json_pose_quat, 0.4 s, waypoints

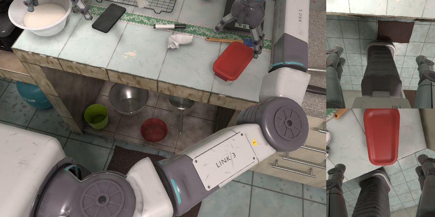R 668 -435 178, 1 1 -100, -39 -92 -1, 126, tips 0 -74 146, 12 74 147, -12 74 147. L 492 26 336, 0 0 -100, 0 -100 0, 126, tips 0 75 145, 12 -74 147, -12 -74 147. Camera 46 -351 775, 48 11 -87, 25 -97 1
{"right": {"position": [0.668, -0.435, 0.178], "rotation": [0.005, -0.980, 0.200, -0.003], "gripper": 0.126, "thumb": [0.000, -0.074, 0.146], "index": [0.012, 0.074, 0.147], "middle": [-0.012, 0.074, 0.147]}, "left": {"position": [0.492, 0.026, 0.336], "rotation": [0.001, -1.000, 0.000, 0.001], "gripper": 0.126, "thumb": [0.000, 0.075, 0.145], "index": [0.012, -0.074, 0.147], "middle": [-0.012, -0.074, 0.147]}}

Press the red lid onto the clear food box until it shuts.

{"right": {"position": [0.653, -0.425, 0.196], "rotation": [0.006, -0.980, 0.200, -0.001], "thumb": [0.000, -0.075, 0.146]}, "left": {"position": [0.493, 0.026, 0.336]}}
